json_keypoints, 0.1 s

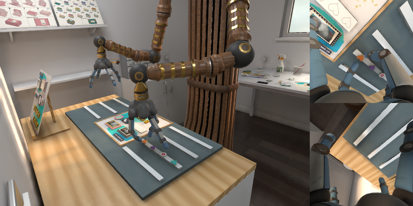R 522 -430 156, 0 0 -100, 100 0 0, 195, tips 0 -110 179, 146 0 158, 0 109 178, -146 0 158. L 642 226 55, 0 0 -100, -100 0 0, 33, tips 0 26 179, 145 0 158, 0 -26 179, -146 0 157. Base. Camera 1046 874 505, -55 -75 -36, -79 60 -6
{"right": {"points": [522.1, -429.4, 275.9, 414.7, -430.3, 155.7, 630.1, -429.6, 156.2], "thumb": [0.0, -109.8, 179.3], "index": [145.9, -0.2, 157.8], "middle": [-0.3, 109.5, 178.3], "ring": [-145.6, 0.0, 157.6]}, "left": {"points": [642.5, 225.9, 175.2, 615.8, 225.7, 55.3, 668.6, 225.9, 55.2], "thumb": [0.0, 26.0, 178.9], "index": [145.3, 0.0, 158.0], "middle": [0.1, -26.3, 179.0], "ring": [-146.1, 0.1, 157.3]}, "base": [0.0, 0.0, 0.000]}

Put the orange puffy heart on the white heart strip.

{"right": {"thumb": [0.0, -109.7, 179.3], "index": [145.1, -0.2, 158.2], "ring": [-145.7, 0.0, 157.5]}, "left": {"points": [643.6, 227.7, 163.5, 616.9, 227.5, 43.5, 669.6, 227.7, 43.4], "index": [145.0, 0.0, 158.5], "middle": [0.1, -26.2, 179.0], "ring": [-146.5, 0.1, 157.3]}, "base": [0.0, 0.1, 0.000]}
